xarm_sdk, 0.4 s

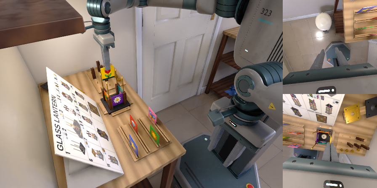R 562 -416 203, 2 0 -100, 7 -100 0, 2. L 407 140 178, 0 0 -100, 6 -100 0, 46. Base. Camera 719 265 630, -33 -67 -66, -90 45 -1
right.set_servo_cartesian([562.1, -416.2, 203.2, 179.8, -1.3, 4.0])
right.set_gripper_position(11)
left.set_servo_cartesian([406.7, 140.3, 178.3, -179.8, 0.1, 3.7])
left.set_gripper_position(302)
base.move(0.0, 0.0, 0.0)

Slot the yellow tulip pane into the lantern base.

right.set_servo_cartesian([562.3, -416.1, 163.9, 179.9, -1.5, 4.0])
right.set_gripper_position(0)
left.set_servo_cartesian([406.4, 140.2, 178.3, -179.7, 0.1, 3.7])
